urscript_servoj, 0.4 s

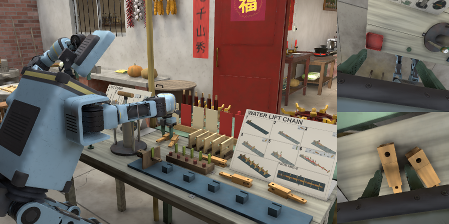R joints 120 12 -102 49 96 -79 37, 669 -133 9, 0 0 -100, 0 -100 0, 50. L joints 159 54 -83 109 -55 116 -115, 389 270 368, 0 0 -100, 0 -100 0, 110. Torso joints 324. Base. Camera -575 -1212 648, 73 62 -29, 65 -76 -2
servoj([2.0933, 0.2071, -1.7734, 0.8610, 1.6714, -1.3783, 0.6536]) # right
rq_move(140) # right
servoj([2.7833, 0.9417, -1.4513, 1.9027, -0.9535, 2.0161, -2.0116]) # left
rq_move(0) # left
set_torso([0.324])
set_base([0.000, 0.000, 0.0000])

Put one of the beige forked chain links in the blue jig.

servoj([2.0931, 0.2072, -1.7729, 0.8613, 1.6710, -1.3784, 0.6581]) # right
rq_move(245) # right
